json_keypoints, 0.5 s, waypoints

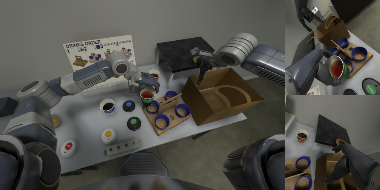R 501 -280 322, -1 0 -100, 98 -20 -1, 96, tips 15 -12 123, 23 106 124, 6 106 126, -10 40 66, -21 39 59. L 441 -28 242, 0 0 -100, -26 97 1, 79, tips 15 0 124, 23 -94 125, 6 -94 125, -10 -42 56, -22 -42 51. Base. Head 0 56. Camera 105 -1 720, 56 0 -83, 0 -100 0
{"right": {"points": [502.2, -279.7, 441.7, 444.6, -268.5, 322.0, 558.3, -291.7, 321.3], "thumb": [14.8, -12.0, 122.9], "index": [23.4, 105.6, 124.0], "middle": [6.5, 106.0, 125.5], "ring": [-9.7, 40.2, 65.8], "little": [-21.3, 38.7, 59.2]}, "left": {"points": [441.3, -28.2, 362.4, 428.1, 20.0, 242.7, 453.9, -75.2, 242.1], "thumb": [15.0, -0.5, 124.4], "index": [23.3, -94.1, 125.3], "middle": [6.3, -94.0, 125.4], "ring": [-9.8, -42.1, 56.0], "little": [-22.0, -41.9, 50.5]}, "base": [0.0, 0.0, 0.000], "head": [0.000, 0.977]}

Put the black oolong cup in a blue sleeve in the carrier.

{"right": {"points": [501.9, -280.0, 441.9, 444.4, -268.7, 322.3, 558.0, -291.8, 321.6], "thumb": [14.6, -12.6, 123.1], "index": [23.2, 105.7, 124.3], "middle": [6.4, 106.0, 125.5], "ring": [-9.8, 40.1, 65.8], "little": [-20.8, 38.7, 58.9]}, "left": {"points": [440.2, -65.3, 309.9, 429.9, -24.1, 190.1, 450.5, -105.6, 189.8], "thumb": [16.1, -22.8, 124.4], "index": [22.7, -82.6, 126.2], "middle": [6.6, -81.6, 125.0], "ring": [-9.9, -41.4, 56.4], "little": [-21.4, -41.5, 50.6]}, "base": [0.1, 0.0, 0.000]}
